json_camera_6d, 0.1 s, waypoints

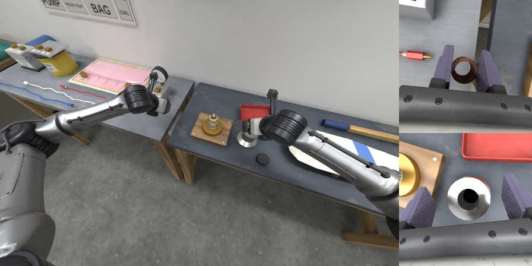R 209 -32 533, -7 -11 99, 99 -10 6, 94. L -158 -121 615, 23 -8 97, 93 30 -19, 33. Base. Head 21 57. Camera 534, 0 -54 -84
{"right": {"position": [0.209, -0.032, 0.533], "rotation": [-0.092, -0.989, -0.119, 0.993, -0.100, 0.062], "gripper": 0.094}, "left": {"position": [-0.158, -0.121, 0.615], "rotation": [0.278, -0.950, -0.141, 0.933, 0.302, -0.194], "gripper": 0.033}, "base": [0.000, 0.000, 0.000], "head": [0.363, 1.002]}

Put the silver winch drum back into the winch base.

{"right": {"position": [0.210, -0.018, 0.554], "rotation": [-0.099, -0.988, -0.117, 0.992, -0.106, 0.063], "gripper": 0.094}, "left": {"position": [-0.158, -0.121, 0.615], "rotation": [0.278, -0.950, -0.141, 0.933, 0.302, -0.194], "gripper": 0.000}, "base": [0.000, 0.000, 0.000], "head": [0.362, 1.000]}
